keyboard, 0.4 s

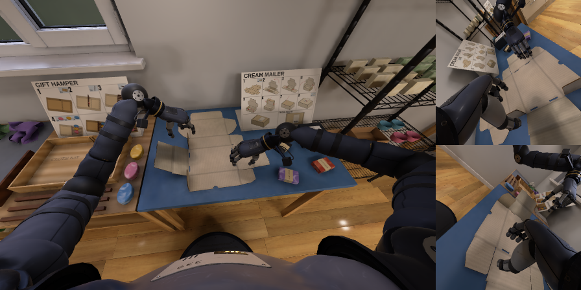R 107 551 330, -15 99 3, -99 -14 -7, 57, tips 15 11 125, 21 83 126, 4 83 126, -13 83 122, -27 86 109. L -147 454 415, 2 100 5, -98 3 -20, 49, tips 15 -3 124, 15 -90 125, 6 -44 74, -10 -40 66, -22 -39 60. Base. Head -5 52. Camera 609, 0 79 62, 100 0 0

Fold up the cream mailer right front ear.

R> d13 r1 s8 j1 L> a1 r10 s12 k2 e1 j1
